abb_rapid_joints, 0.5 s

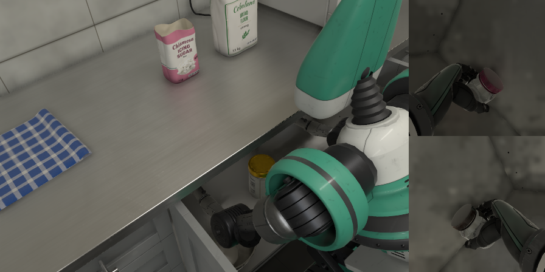R joints 61 -1 -9 59 -26 -15 112, 867 -125 67, 75 61 -26, 63 -78 0, 85, tips 15 -2 125, 21 98 126, 4 97 125, -13 97 122, -27 90 109. L joints 61 10 -12 60 12 -12 83, 861 183 66, 71 -66 -25, -68 -73 0, 84, tips 16 2 124, 22 -96 126, 5 -97 125, -12 -97 121, -28 -94 107. Torso joints 17. Camera -90 577 944, 61 -39 -68, -61 -78 -10
T_ROB_R: MoveAbsJ [61.4,-1.3,-8.9,58.5,-26.2,-14.6,111.5], vmax, fine, tool0;
T_ROB_R: g_MoveTo 84.6;
T_ROB_R: Set_thumb [14.6,-2.3,124.6];
T_ROB_R: Set_index [21.4,97.6,125.5];
T_ROB_R: Set_middle [4.0,97.1,125.4];
T_ROB_R: Set_ring [-12.6,97.3,121.6];
T_ROB_R: Set_little [-26.8,90.0,108.8];
T_ROB_L: MoveAbsJ [60.6,9.6,-12.2,60.4,12.2,-11.7,83.4], vmax, fine, tool0;
T_ROB_L: g_MoveTo 84.0;
T_ROB_L: Set_thumb [15.9,2.4,124.5];
T_ROB_L: Set_index [21.7,-96.3,125.6];
T_ROB_L: Set_middle [4.5,-96.8,125.2];
T_ROB_L: Set_ring [-12.2,-97.2,121.4];
T_ROB_L: Set_little [-27.5,-93.9,107.4];
Set_torso [17.2];

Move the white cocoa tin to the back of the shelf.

T_ROB_R: MoveAbsJ [52.9,3.0,-11.0,72.7,-23.2,-20.4,111.9], vmax, fine, tool0;
T_ROB_R: g_MoveTo 96.0;
T_ROB_R: Set_thumb [14.8,-12.4,123.6];
T_ROB_R: Set_index [21.4,105.1,124.5];
T_ROB_R: Set_middle [4.0,106.5,125.3];
T_ROB_R: Set_ring [-12.6,106.7,121.6];
T_ROB_R: Set_little [-27.9,103.4,102.4];
T_ROB_L: MoveAbsJ [41.1,15.5,-6.8,88.0,13.2,-19.8,84.6], vmax, fine, tool0;
T_ROB_L: g_MoveTo 96.0;
T_ROB_L: Set_thumb [15.2,12.5,123.5];
T_ROB_L: Set_index [21.3,-105.3,124.5];
T_ROB_L: Set_middle [4.6,-106.3,125.2];
T_ROB_L: Set_ring [-12.2,-106.4,121.5];
T_ROB_L: Set_little [-28.4,-104.9,102.1];
